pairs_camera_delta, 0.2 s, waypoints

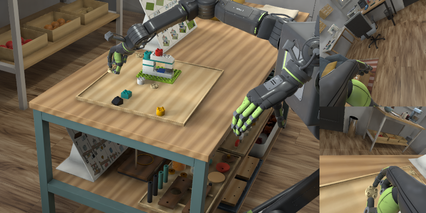R -184 -137 1939, -27 88 39, -39 -47 79, 15, tips 17 26 107, 18 67 108, 6 45 63, -10 43 56, -22 42 51. L 241 45 1215, -4 87 49, 98 -6 19, 96, tips 15 12 123, 21 -106 124, 4 -106 125, -13 -107 122, -28 -104 102. Base. Camera 912, 4 -87 -49

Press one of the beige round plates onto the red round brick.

R: position x=+33 y=-22 z=+14 rotation rx=+0.3 ry=-7.6 rz=-4.8 grip=-15 thumb thumb_x=+0 thumb_y=+5 thumb_z=-2 index index_x=+0 index_y=-5 index_z=-2 middle middle_x=+0 middle_y=+0 middle_z=+1 ring ring_x=+0 ring_y=+0 ring_z=+0 little little_x=+0 little_y=+0 little_z=+0 | L: position x=+0 y=+0 z=+0 rotation rx=-0.1 ry=+0.0 rz=+0.0
